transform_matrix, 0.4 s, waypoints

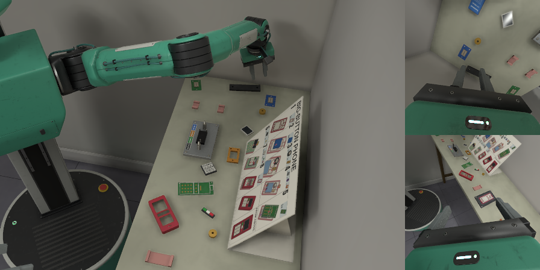R 593 -57 297, -12 79 -61, 83 42 37, 110. L 188 835 157, 2 19 -98, -30 -94 -19, 33. Base. Camera 1100 133 1126, -58 30 -76, 46 89 0
right matrix: -0.545 0.829 -0.123 0.593 0.457 0.417 0.786 -0.057 0.703 0.372 -0.606 0.297; gripper: 0.110
left matrix: 0.954 -0.299 0.016 0.188 -0.297 -0.935 0.194 0.835 -0.044 -0.190 -0.981 0.157; gripper: 0.033
base: 0.000 0.000 0.000

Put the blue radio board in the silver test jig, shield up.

right matrix: -0.546 0.829 -0.123 0.593 0.456 0.417 0.786 -0.057 0.703 0.373 -0.606 0.297
left matrix: 0.743 -0.603 -0.291 0.177 -0.555 -0.798 0.236 0.908 -0.374 -0.013 -0.927 0.055
